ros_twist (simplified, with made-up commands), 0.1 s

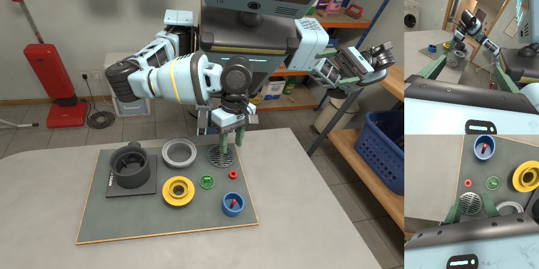R 519 -84 139, 20 9 -98, 49 -87 2, 45. L 311 242 279, 27 -96 -7, -92 -28 26, 110. Base. Camera 893 -223 590, -67 9 -73, 5 100 8

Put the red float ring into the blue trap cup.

right_twist: {linear: {x: 0.064, y: 0.056, z: -0.163}, angular: {x: -0.18, y: 0.51, z: -0.36}}
right_gripper: {position: 0.045}
left_twist: {linear: {x: 0.000, y: 0.000, z: 0.000}, angular: {x: 0.00, y: 0.00, z: 0.00}}
left_gripper: {position: 0.110}
cmd_vel: {linear: {x: 0.000, y: 0.000}, angular: {z: 0.00}}
